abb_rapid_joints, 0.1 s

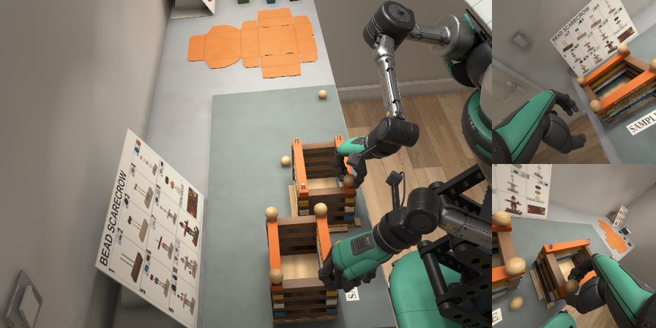R joints 124 -8 -102 83 93 -107 140, 439 95 1011, 2 1 -100, 57 -82 0, 22, tips 14 28 124, 24 64 126, 6 65 125, -10 43 56, -22 42 51. L joints 140 89 -115 111 83 -71 24, 491 397 1049, 0 -1 -100, -100 0 0, 44, tips 15 -17 125, 24 -76 125, 6 -77 125, -10 -40 66, -22 -39 59. Torso joints 225. Base. Camera 624 979 1886, 4 -74 -67, -100 3 -10
T_ROB_R: MoveAbsJ [123.8,-8.3,-102.3,83.1,93.2,-107.0,139.9], vmax, fine, tool0;
T_ROB_R: g_MoveTo 21.9;
T_ROB_R: Set_thumb [14.1,27.7,124.3];
T_ROB_R: Set_index [23.6,64.1,125.7];
T_ROB_R: Set_middle [5.5,65.1,125.2];
T_ROB_R: Set_ring [-10.0,43.3,56.2];
T_ROB_R: Set_little [-21.9,41.9,50.8];
T_ROB_L: MoveAbsJ [140.3,88.8,-115.0,111.3,83.2,-71.0,23.7], vmax, fine, tool0;
T_ROB_L: g_MoveTo 44.1;
T_ROB_L: Set_thumb [15.1,-17.1,124.5];
T_ROB_L: Set_index [23.9,-75.9,125.4];
T_ROB_L: Set_middle [6.3,-76.6,125.4];
T_ROB_L: Set_ring [-9.9,-40.4,65.8];
T_ROB_L: Set_little [-21.6,-39.3,59.0];
Set_torso [224.8];
Set_base [0.0,0.0,0.0];

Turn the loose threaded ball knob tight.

T_ROB_R: MoveAbsJ [120.8,-14.3,-103.1,68.7,102.3,-115.6,155.8], vmax, fine, tool0;
T_ROB_R: g_MoveTo 7.2;
T_ROB_R: Set_thumb [15.9,41.0,120.9];
T_ROB_R: Set_index [22.3,56.2,123.4];
T_ROB_R: Set_middle [6.3,58.9,122.9];
T_ROB_R: Set_ring [-10.1,43.5,56.2];
T_ROB_R: Set_little [-21.2,41.1,51.3];
T_ROB_L: MoveAbsJ [140.4,89.0,-115.0,111.5,83.2,-71.1,23.7], vmax, fine, tool0;
T_ROB_L: Set_thumb [15.2,-16.5,124.4];
T_ROB_L: Set_index [23.9,-76.0,125.3];
T_ROB_L: Set_middle [6.3,-76.7,125.3];
T_ROB_L: Set_ring [-9.9,-40.2,65.5];
T_ROB_L: Set_little [-21.3,-39.1,58.8];
Set_base [-0.1,0.1,0.0];
